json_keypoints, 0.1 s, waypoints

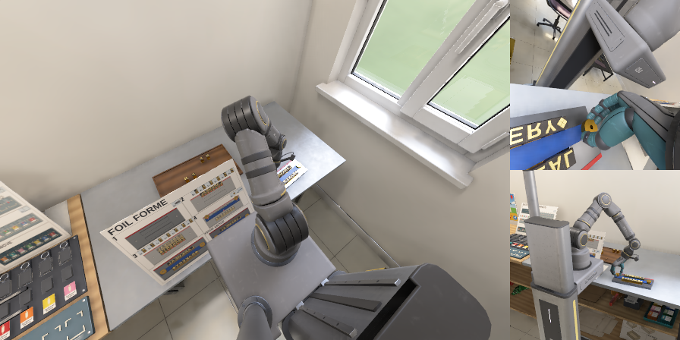R 260 -147 40, 0 0 -100, -66 75 0, 20, tips 12 22 104, 20 53 105, 5 55 105. Base. Head -34 58. Camera -3 119 765, 44 -30 -84, -57 -82 0
{"arm": {"points": [260.0, -147.3, 159.7, 272.8, -162.4, 39.7, 246.8, -132.6, 39.7], "thumb": [11.9, 22.2, 104.2], "index": [19.6, 53.4, 105.5], "middle": [4.8, 55.4, 105.4]}, "base": [0.0, 0.0, 0.000], "head": [-0.602, 1.005]}

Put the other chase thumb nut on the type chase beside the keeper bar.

{"arm": {"points": [260.4, -146.2, 158.3, 267.5, -156.4, 38.3, 253.0, -136.3, 38.3], "thumb": [11.9, 32.1, 101.5], "index": [19.2, 49.9, 104.3], "middle": [5.5, 50.1, 103.4]}, "base": [0.0, -0.9, 0.000]}
